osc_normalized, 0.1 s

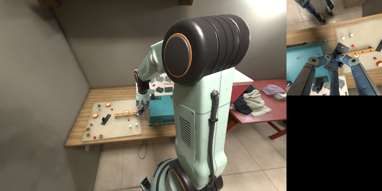R 375 -94 230, -4 2 -100, 95 31 -3, 0, tips 0 -10 147, 6 5 145, -5 5 146. Base. Camera 38 160 757, 58 -44 -69, -60 -80 0

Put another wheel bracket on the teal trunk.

[-0.037, -0.113, 0.025, -0.008, 0.022, -0.295, 0.94, 0.000, 0.000, 0.000, 0.000, 0.000, 0.000, 0.000, 0.000, 0.000, 0.000, 0.000, 0.000]
